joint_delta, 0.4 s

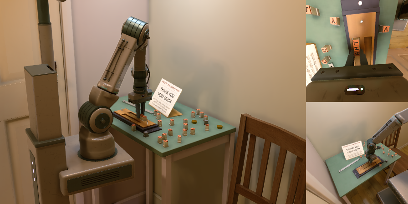R joints -5 29 40 120 -29 41 -34, 389 264 42, 0 -1 -100, -99 -15 0, 15. Torso joints 450. Base. Camera -496 -1549 843, 44 83 -34, 88 -47 0

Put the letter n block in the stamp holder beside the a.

R501500500500500500499513 B500500500
